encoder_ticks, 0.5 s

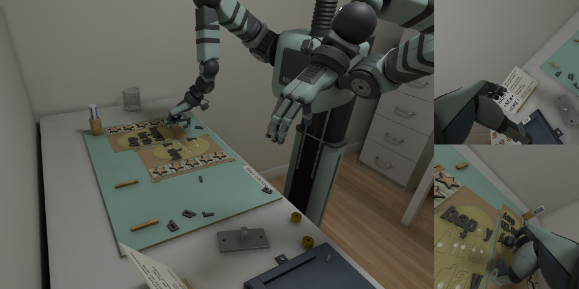R joints 131 12 11 133 38 33 37, 421 -277 68, 0 -1 -100, 85 -53 1, 22, tips 13 15 90, 13 63 92, 5 37 62, -8 34 55. L joints 152 52 53 104 70 -11 -40, 504 296 346, 0 0 -100, -100 0 0, 81, tips 13 10 103, 18 -89 104, 3 -89 105, -11 -90 102. Torso joints 746. Base. Camera 908 596 584, -53 -68 -50, -80 59 5
3533,2188,2170,3566,2478,2427,2467,22,13,15,90,13,63,92,5,37,62,-8,34,55,3783,2635,2650,3236,2846,1923,1589,81,13,10,103,18,-89,104,3,-89,105,-11,-90,102,746,0,0,2048

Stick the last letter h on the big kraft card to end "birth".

3534,2189,2168,3568,2477,2430,2466,22,13,16,90,13,63,92,5,37,61,-8,34,55,3785,2635,2651,3240,2848,1924,1592,81,13,10,103,18,-89,104,3,-89,105,-11,-90,102,746,14,35,1955
